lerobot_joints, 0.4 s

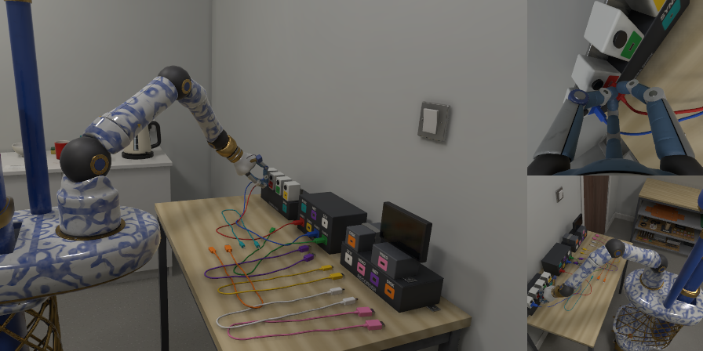R joints -32 54 10 81 96 -36 108, 667 332 94, 73 -5 -68, -68 4 -73, 3, tips 0 -3 142, 12 3 145, -12 3 145. Torso joints 513. Base. Camera 59 -1051 547, 38 88 -27, 92 -39 4
{"j1.pos": -32.5, "j2.pos": 53.5, "j3.pos": 10.0, "j4.pos": 81.4, "j5.pos": 95.5, "j6.pos": -35.7, "j7.pos": 108.5, "grip.pos": 2, "thumb_x.pos": 0.0, "thumb_y.pos": -3.4, "thumb_z.pos": 142.3, "index_x.pos": 12.2, "index_y.pos": 3.5, "index_z.pos": 145.3, "middle_x.pos": -12.0, "middle_y.pos": 2.6, "middle_z.pos": 145.3, "t1.pos": 513.1, "forward.pos": 0.0, "left.pos": 0.0, "turn_left.pos": 0.0}

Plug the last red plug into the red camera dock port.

{"j1.pos": -33.6, "j2.pos": 53.3, "j3.pos": 8.9, "j4.pos": 82.3, "j5.pos": 93.4, "j6.pos": -35.6, "j7.pos": 111.6, "grip.pos": 5, "thumb_x.pos": 0.0, "thumb_y.pos": -6.0, "thumb_z.pos": 142.3, "index_x.pos": 13.6, "index_y.pos": 4.1, "index_z.pos": 145.4, "middle_x.pos": -13.4, "middle_y.pos": 3.2, "middle_z.pos": 145.4, "t1.pos": 513.1, "forward.pos": 0.2, "left.pos": 0.0, "turn_left.pos": 0.0}
